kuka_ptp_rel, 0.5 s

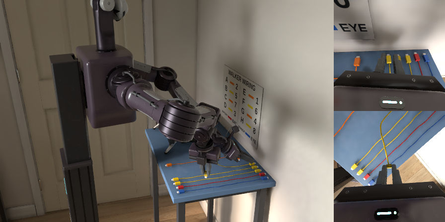R joints 101 84 -124 131 -57 -14 88, 352 -270 81, 18 17 -97, 68 -73 0, 12. L joints 73 -16 -122 53 -20 -43 -48, 615 -195 31, 80 -24 -55, -28 -96 0, 19. Torso joints 748. Base. Camera -182 -1215 789, 34 86 -38, 93 -37 -2

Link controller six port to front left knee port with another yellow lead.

R: PTP_REL {A1 -0.20, A2 -0.11, A3 -0.14, A4 -0.14, A5 0.32, A6 -0.14, A7 -0.14}
R: GRIP(0.0)
L: PTP_REL {A1 -3.28, A2 0.13, A3 0.23, A4 -2.85, A5 4.41, A6 0.73, A7 -5.09}
SET_torso({t1 1.5})
